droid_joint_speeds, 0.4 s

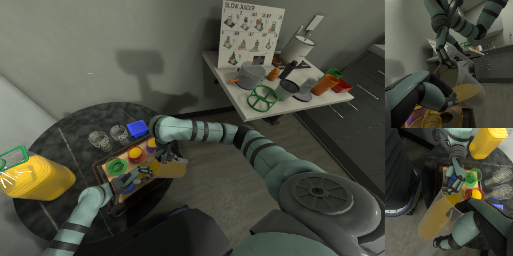R joints 57 40 -50 113 103 -125 57, 406 -123 635, -39 -48 -78, 37 69 -62, 49, tips 12 10 105, 17 71 106, 3 71 106. L joints 24 21 -33 85 121 -50 -45, 400 -26 552, -27 -75 -60, -61 62 -49, 0, tips 13 -34 104, 17 -44 105, 4 -45 104. Torso joints 94. Base. Head -29 39. Camera 245 -41 1171, 42 -37 -83, -45 -88 17

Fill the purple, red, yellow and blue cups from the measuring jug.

[0.00, 0.00, 0.00, 0.00, 0.00, 0.00, 0.00, 0.58, 0.000, 0.000, 0.000, 0.000, 0.000, 0.000, 0.000, 0.000, 0.000, 0.00, 0.00, 0.00, 0.00, 0.00, 0.00, 0.00, 1.00, 0.000, 0.000, 0.000, 0.000, 0.000, 0.000, 0.000, 0.000, 0.000, 0.000, 0.000, 0.000, 0.000, 0.00, 0.00]
